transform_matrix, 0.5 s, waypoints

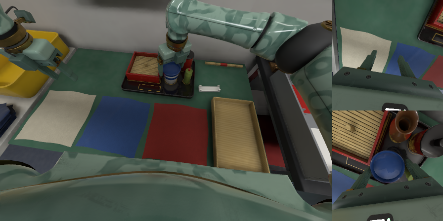R 559 21 78, 11 9 -99, 57 -82 -1, 97. L 412 381 149, 8 -1 -100, 1 -100 1, 60. Base. Head 6 64. Camera 177 6 439, 43 4 -90, 10 -100 0
right matrix: 0.815 0.568 0.113 0.559 0.562 -0.823 0.088 0.021 0.143 -0.009 -0.990 0.078; gripper: 0.097
left matrix: 0.997 0.007 0.078 0.412 0.008 -1.000 -0.010 0.381 0.078 0.011 -0.997 0.149; gripper: 0.060
base: 0.000 0.000 0.000
head: 0.098 1.120

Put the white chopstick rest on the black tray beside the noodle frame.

right matrix: 0.843 0.525 0.118 0.549 0.518 -0.851 0.083 -0.004 0.144 -0.009 -0.990 0.125; gripper: 0.100
left matrix: 0.997 0.007 0.078 0.412 0.008 -1.000 -0.010 0.380 0.078 0.011 -0.997 0.149
head: 0.099 1.118
